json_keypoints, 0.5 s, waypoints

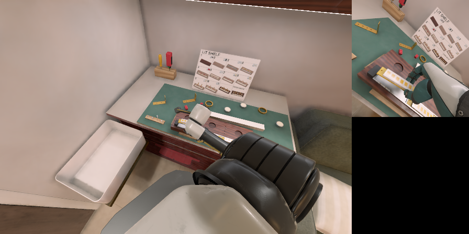R 322 -403 104, -1 4 -100, 60 -80 -4, 19, tips 15 29 124, 23 64 125, 6 64 126, -10 42 56, -22 42 51. Base. Head -38 52. Camera 51 -51 711, 48 -38 -79, -61 -79 0
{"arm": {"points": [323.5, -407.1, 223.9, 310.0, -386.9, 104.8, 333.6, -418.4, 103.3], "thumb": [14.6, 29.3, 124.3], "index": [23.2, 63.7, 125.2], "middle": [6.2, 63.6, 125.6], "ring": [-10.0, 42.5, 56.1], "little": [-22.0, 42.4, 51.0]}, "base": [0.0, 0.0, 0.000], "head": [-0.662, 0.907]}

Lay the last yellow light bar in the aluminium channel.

{"arm": {"points": [308.8, -396.5, 201.9, 298.4, -381.0, 82.7, 311.2, -402.9, 81.4], "thumb": [16.1, 41.1, 121.0], "index": [23.0, 58.9, 123.8], "middle": [5.6, 57.2, 123.0], "ring": [-10.5, 41.8, 56.8], "little": [-21.3, 41.6, 51.5]}, "base": [0.4, -0.4, 0.000], "head": [-0.660, 0.907]}
